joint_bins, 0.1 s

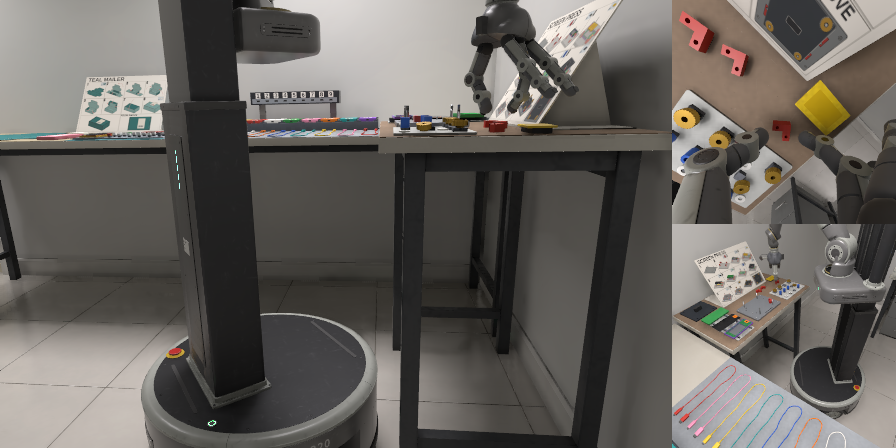R joints 39 35 -14 114 4 34 19, 375 -394 908, 0 -5 -100, 3 -100 5, 40, tips 0 -33 176, 30 125 157, 0 30 178, -30 122 159. Torso joints 816. Base. Camera -380 -998 909, 51 82 -26, 85 -53 -2

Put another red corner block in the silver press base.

128 132 128 128 131 124 131 67 128 128 128 128 128 128 128 128 128 128 128 128 128 128 128 128
